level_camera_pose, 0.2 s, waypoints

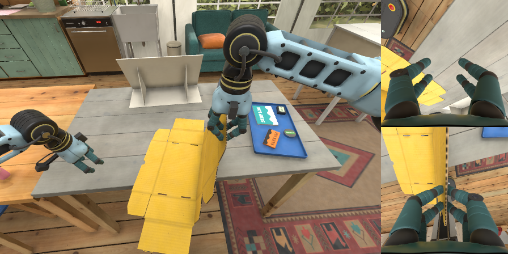R 89 321 294, -1 100 0, 99 1 -13, 0, tips 19 -7 130, 19 6 129, -19 5 129, -19 -7 130. L -345 495 320, 8 97 22, -76 -9 65, 50, tips 19 33 131, 19 -33 131, -19 -33 131, -19 33 131. Base. Head -6 46. Camera 1391, 0 72 69, 100 0 0
R522580324499600500599501487000t500500500i500500500m500500500r500500500 L414624330508597522424491565050t500500500i500500500m500500500r500500500 B500500500 E500500

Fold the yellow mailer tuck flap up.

R525580331500600500598501520000t500524486i500468476m500468476r500535473 L425622328501600507413498550050r500500499
